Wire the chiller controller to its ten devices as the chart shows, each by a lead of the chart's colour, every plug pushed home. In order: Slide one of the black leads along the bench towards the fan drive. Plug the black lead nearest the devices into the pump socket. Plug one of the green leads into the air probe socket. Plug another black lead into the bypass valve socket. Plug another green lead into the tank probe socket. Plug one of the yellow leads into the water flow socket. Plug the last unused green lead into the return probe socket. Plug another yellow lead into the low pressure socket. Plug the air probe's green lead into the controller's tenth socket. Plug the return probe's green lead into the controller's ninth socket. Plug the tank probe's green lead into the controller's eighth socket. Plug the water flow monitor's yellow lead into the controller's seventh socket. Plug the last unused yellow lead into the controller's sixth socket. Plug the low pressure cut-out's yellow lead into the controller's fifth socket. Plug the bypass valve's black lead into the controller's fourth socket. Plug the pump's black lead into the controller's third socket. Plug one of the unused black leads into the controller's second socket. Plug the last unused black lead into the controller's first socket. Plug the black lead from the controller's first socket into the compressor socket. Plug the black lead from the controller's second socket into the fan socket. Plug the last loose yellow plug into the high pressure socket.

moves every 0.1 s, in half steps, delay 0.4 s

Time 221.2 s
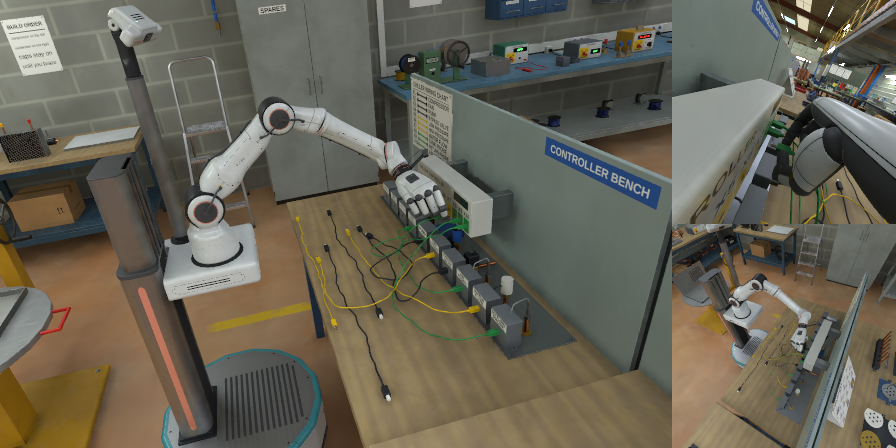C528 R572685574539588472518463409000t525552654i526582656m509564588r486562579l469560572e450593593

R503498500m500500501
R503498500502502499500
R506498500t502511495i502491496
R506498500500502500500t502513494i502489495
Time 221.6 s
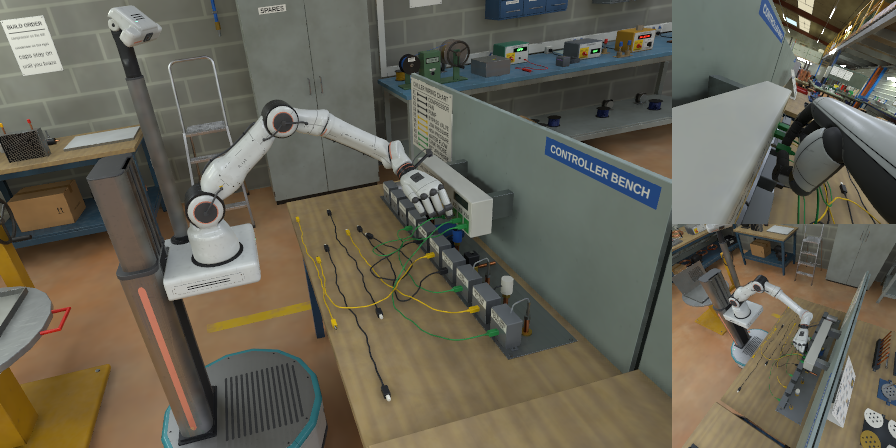C528 R575685574539588472518463409000t525552654i526582656m509564588r486562579l469560572e451594593

R506498500500502500500t503515493i502487494
Rt504516492i503485493
Rt504518491i503484492
Rt505519490i504483491
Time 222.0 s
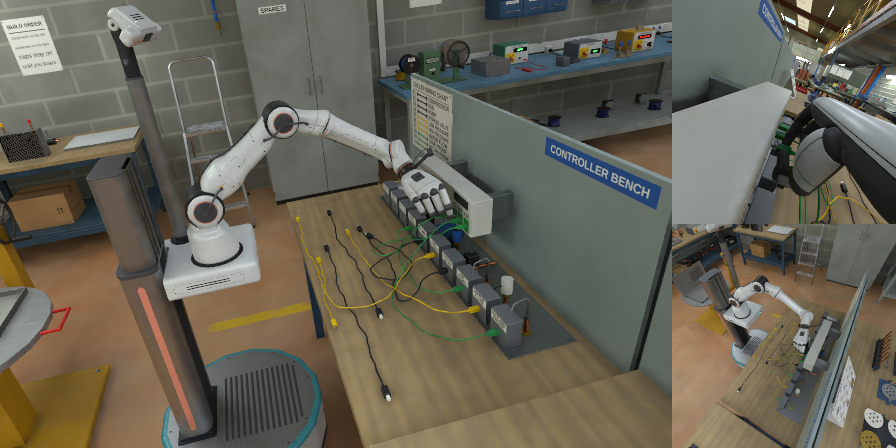C528 R575685575539588472517463409000t524552654i526582656m509564589r486562579l469560572e452595594

Rt505520490i504482491
R499498498
R494498500500500500500i498481490
R489500499
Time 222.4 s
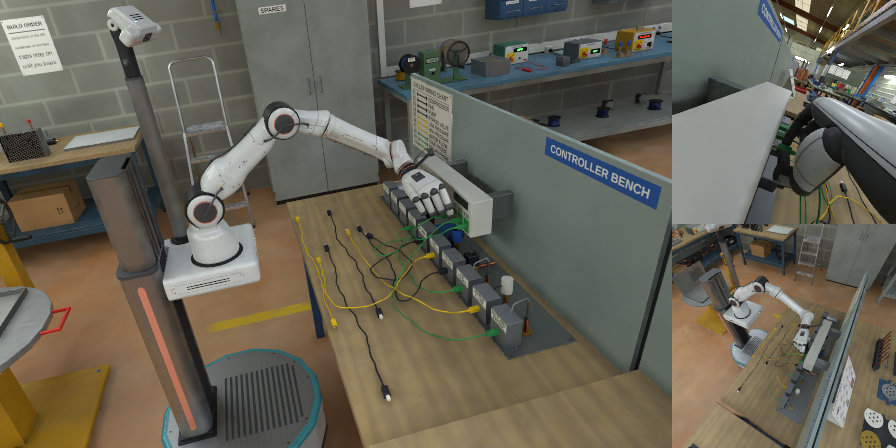C528 R575685575539588471517463409000t524552654i526582656m509564589r486562579l469560572e452596594

R487500498499500498500t506519490i492482489
Rt506518490i491484489
R496496498t506514493i492486492m500500499
Rt506509496i496491495m500500498r500501499l500500499
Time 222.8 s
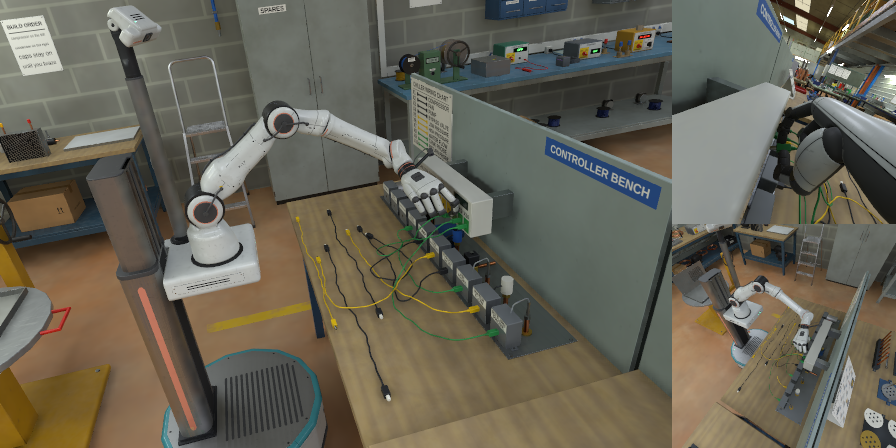C528 R575685574539588471516463409000t524553654i538580656m509564589r486562579l469560572e451594594

Rt506509496i499492496m500500499r500500499
Rl501500500
Rt502510495i501493497m500500501r500500501l501500501
hold
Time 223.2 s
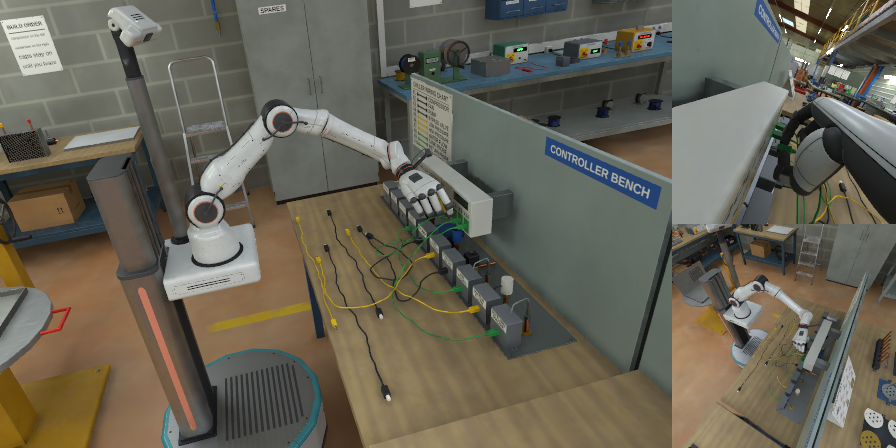C528 R573685574539587471516462409000t524552654i527582657m509564588r486562579l469560572e451594594

hold
hold
R499498498500496500500
R500500500500494500500
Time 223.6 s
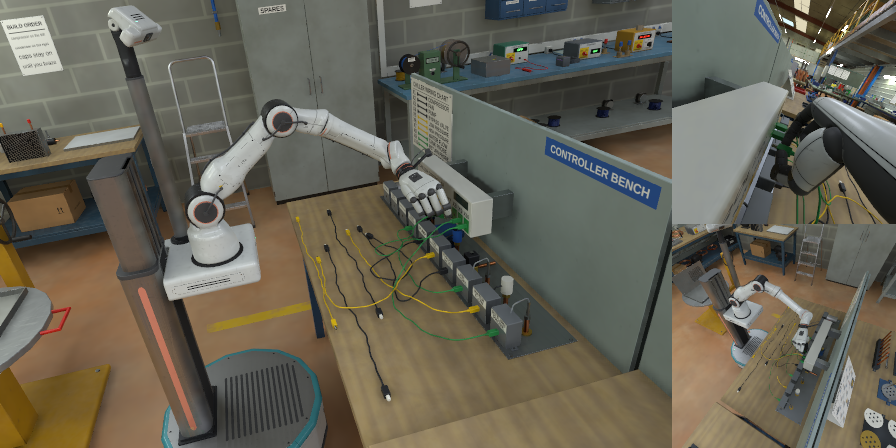C528 R573685574539587471516462409000t528552654i526582657m509564588r486562579l469560571e451594594

R502500499500492500500
R502500499499490498500
R502500499500492497500
R503500500502494499500t500510495m500500501
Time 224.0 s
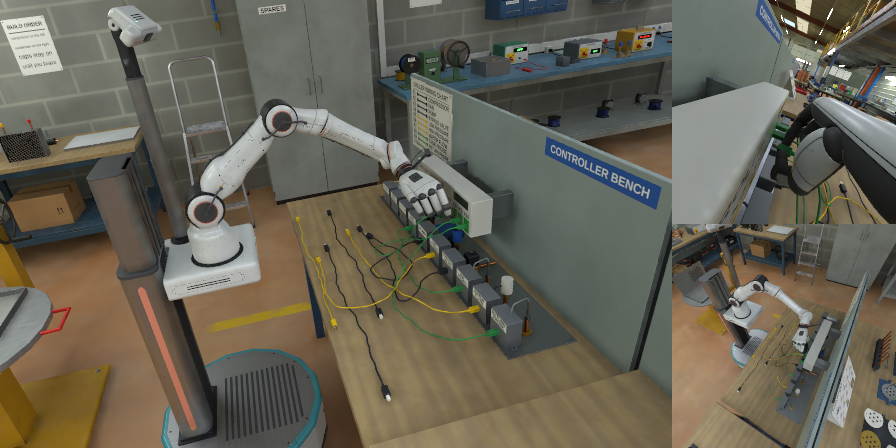C528 R574685574540587472518462409000t528552654i526582657m509564588r486562579l469560572e450593593

R503498500
R503498500
R503498500
R503498500i501492496
